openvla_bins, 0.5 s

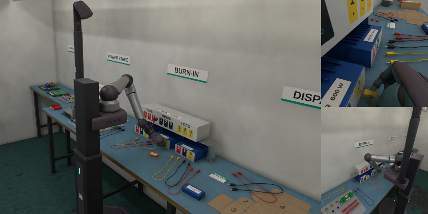R 23 292 1945, 36 73 58, 64 26 -72, 1, tips 16 35 124, 16 57 125, 6 45 63, -10 43 56, -22 42 51. Base. Camera 887, 5 -95 -29

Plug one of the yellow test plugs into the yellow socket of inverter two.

132 126 133 128 135 131 0 128 131 126 128 126 126 128 128 128 128 128 128 128 128 128 128 128 128
